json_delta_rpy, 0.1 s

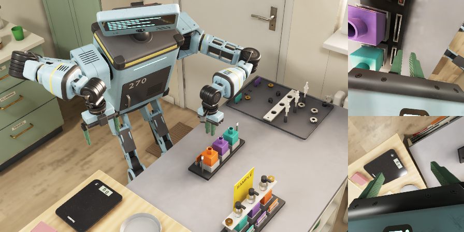R 403 -362 324, 0 0 -100, 0 100 0, 110. L 420 136 85, 1 -1 -100, -96 -29 -1, 18. Base. Camera 1574 -738 1362, -67 40 -63, 55 83 -6

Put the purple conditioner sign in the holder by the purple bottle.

{"left": {"position": {"x": -11.8, "y": 20.2, "z": -0.7}}}
